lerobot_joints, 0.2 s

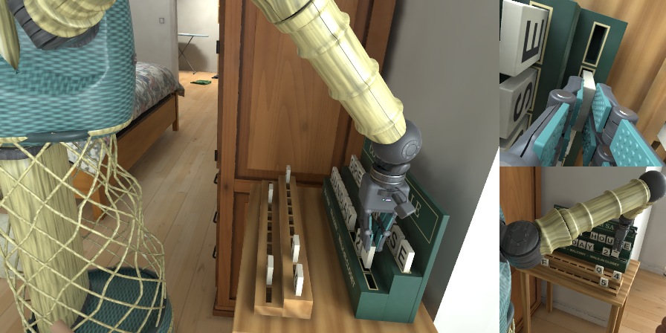R joints 119 48 20 87 125 44 -68, 769 -519 156, 4 8 -100, -98 19 -3, 12. Torso joints 773. Base. Camera 405 -1099 581, 13 91 -40, 99 -12 6
{"j1.pos": 118.6, "j2.pos": 48.2, "j3.pos": 20.4, "j4.pos": 86.8, "j5.pos": 124.7, "j6.pos": 43.6, "j7.pos": -68.1, "grip.pos": 10, "t1.pos": 772.5, "forward.pos": 0.0, "left.pos": 0.0, "turn_left.pos": 0.0}

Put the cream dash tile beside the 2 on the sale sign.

{"j1.pos": 118.5, "j2.pos": 48.2, "j3.pos": 20.5, "j4.pos": 86.9, "j5.pos": 124.7, "j6.pos": 43.5, "j7.pos": -68.0, "grip.pos": 7, "t1.pos": 772.5, "forward.pos": -0.1, "left.pos": 0.0, "turn_left.pos": 0.0}
